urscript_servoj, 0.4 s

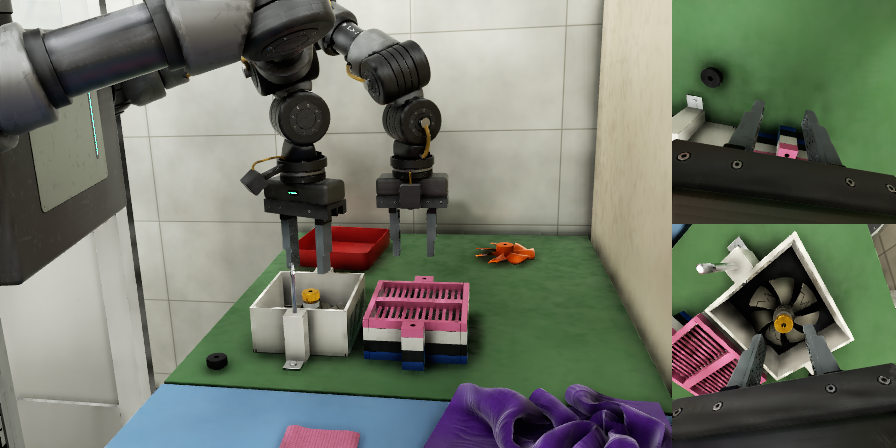R joints 107 -11 -104 96 -71 15 141, 420 72 110, 0 0 -100, -84 54 0, 44. L joints 109 19 -126 88 -61 19 58, 582 206 82, 0 0 -100, 99 -17 0, 44. Torso joints 654. Base. Camera 500 -850 419, -4 96 -27, 100 3 -5
servoj([1.8682, -0.1952, -1.8157, 1.6810, -1.2391, 0.2555, 2.4525]) # right
rq_move(153) # right
servoj([1.9022, 0.3346, -2.2013, 1.5373, -1.0608, 0.3277, 1.0157]) # left
rq_move(153) # left
set_torso([0.654])
set_base([0.000, 0.000, 0.0000])

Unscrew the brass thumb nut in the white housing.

servoj([1.7858, -0.2094, -1.8703, 1.6597, -1.2113, 0.1774, 2.4377]) # right
servoj([1.9032, 0.3357, -2.2007, 1.5405, -1.0609, 0.3262, 1.0173]) # left
